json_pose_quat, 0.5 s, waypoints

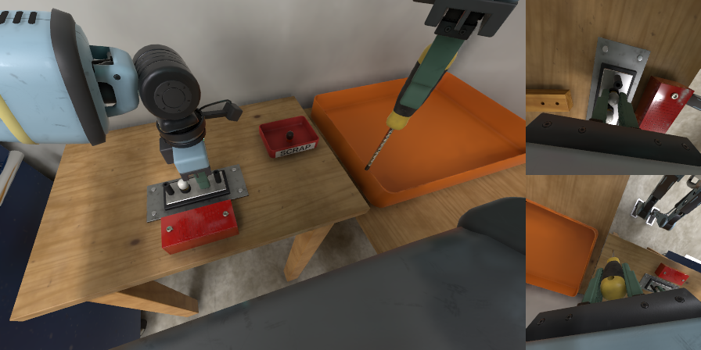R 361 -263 260, -2 -1 -100, -59 81 0, 31. L 475 21 42, 0 0 -100, -100 -1 0, 17. Base. Camera 197 -22 400, 56 -17 -81, -30 -96 0
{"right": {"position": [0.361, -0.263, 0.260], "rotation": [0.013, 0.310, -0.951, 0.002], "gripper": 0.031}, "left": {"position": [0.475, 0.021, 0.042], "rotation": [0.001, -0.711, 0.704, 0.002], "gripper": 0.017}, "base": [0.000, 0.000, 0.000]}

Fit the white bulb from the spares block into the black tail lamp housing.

{"right": {"gripper": 0.000}, "left": {"position": [0.475, 0.021, 0.026], "gripper": 0.000}}
